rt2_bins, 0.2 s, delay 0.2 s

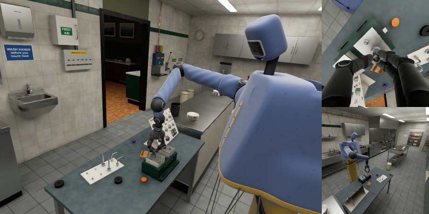R 591 -203 199, 8 -12 -99, 85 53 0, 8, tips 0 -17 176, 15 15 178, -15 13 177. Base. Camera 250 842 921, 28 -90 -34, -94 -32 8

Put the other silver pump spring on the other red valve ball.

0 129 127 127 136 133 128 255 128 128 128 128 128 128 128 128 128 128 128 128
